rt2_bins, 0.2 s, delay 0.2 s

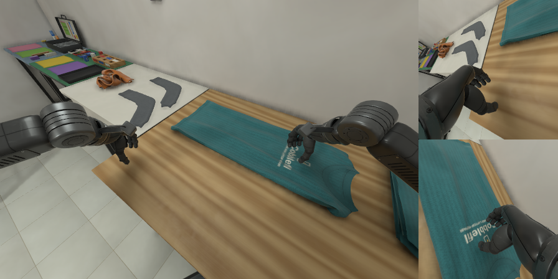R 506 -292 67, -3 0 -100, 100 6 -3, 54, tips 15 12 124, 21 82 125, 4 82 125, -13 82 122, -28 84 109. L 502 262 68, -3 0 -100, -100 -3 3, 54, tips 15 -12 124, 21 -81 125, 4 -81 125, -13 -82 122, -28 -84 109. Base. Head 0 35. Camera 166 0 462, 71 0 -70, 0 -100 0

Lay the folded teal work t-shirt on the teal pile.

0 145 132 133 130 125 149 111 128 128 128 128 128 128 128 128 128 128 128 128 128 128 128 133 95 132 128 127 140 110 128 128 128 128 128 128 128 128 128 128 128 128 128 128 128 128 128 128 128 128
